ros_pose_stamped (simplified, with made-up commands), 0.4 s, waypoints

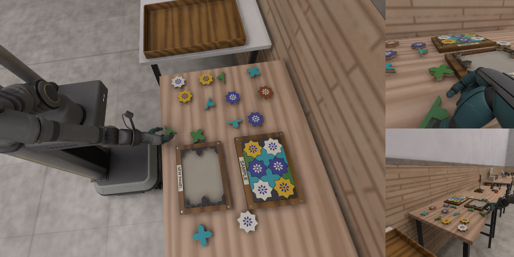R 455 -95 882, 44 55 -71, 78 -62 0, 28, tips 13 12 104, 13 67 106, 5 37 62. Base. Camera 593 -406 1586, -4 41 -91, 99 -9 -8
pose: {position: {x: 0.4546, y: -0.0947, z: 0.8817}, orientation: {x: -0.832, y: -0.401, z: -0.346, w: 0.164}}
gripper: {position: 0.0277}
thumb: {thumb_x: 0.0129, thumb_y: 0.0116, thumb_z: 0.1044}
index: {index_x: 0.0131, index_y: 0.0673, index_z: 0.1055}
middle: {middle_x: 0.0049, middle_y: 0.0366, middle_z: 0.0618}
base: {forward: 0.0000, left: 0.0000, turn_left: 0.000}

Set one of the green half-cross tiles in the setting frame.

pose: {position: {x: 0.4559, y: -0.0920, z: 0.8725}, orientation: {x: -0.831, y: -0.403, z: -0.346, w: 0.165}}
gripper: {position: 0.0197}
thumb: {thumb_x: 0.0129, thumb_y: 0.0198, thumb_z: 0.1045}
index: {index_x: 0.0126, index_y: 0.0611, index_z: 0.1057}
middle: {middle_x: 0.0048, middle_y: 0.0366, middle_z: 0.0621}
base: {forward: 0.0001, left: -0.0001, turn_left: 0.000}
